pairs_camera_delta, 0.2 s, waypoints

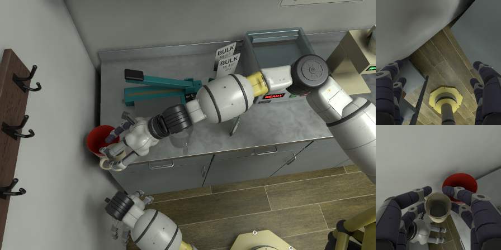R -308 98 992, -81 35 48, 14 -66 73, 29, tips 29 -30 231, 29 24 229, -29 47 234, -29 -49 234. L -272 467 1230, -3 47 88, 48 -77 42, 202, tips 29 117 235, 29 -117 234, -29 -117 234, -29 117 234. Camera 2019, 4 -46 -89

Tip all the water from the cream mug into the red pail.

R: position x=-19 y=+3 z=-5 rotation rx=-2.3 ry=+5.6 rz=+7.0 grip=-1 thumb thumb_x=+0 thumb_y=+0 thumb_z=+0 index index_x=+0 index_y=+0 index_z=+0 middle middle_x=+0 middle_y=-24 middle_z=-6 ring ring_x=+0 ring_y=+27 ring_z=-6 | L: position x=+0 y=+0 z=+0 rotation rx=+0.1 ry=-0.1 rz=+0.1
